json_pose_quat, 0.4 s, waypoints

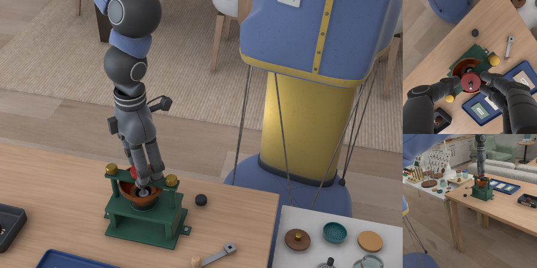R 738 -190 189, -1 0 -100, 58 81 0, 42, tips 0 -33 177, 15 32 178, -15 32 178. Camera 1332 227 925, -68 -31 -67, -41 91 0
{"arm": {"position": [0.738, -0.190, 0.189], "rotation": [0.003, -0.305, -0.952, -0.001], "gripper": 0.042, "thumb": [0.000, -0.033, 0.177], "index": [0.015, 0.032, 0.178], "middle": [-0.015, 0.032, 0.178]}}

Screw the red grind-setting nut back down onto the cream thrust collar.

{"arm": {"position": [0.740, -0.191, 0.190], "rotation": [0.002, 0.086, -0.996, -0.002], "gripper": 0.044, "thumb": [0.000, -0.034, 0.177]}}
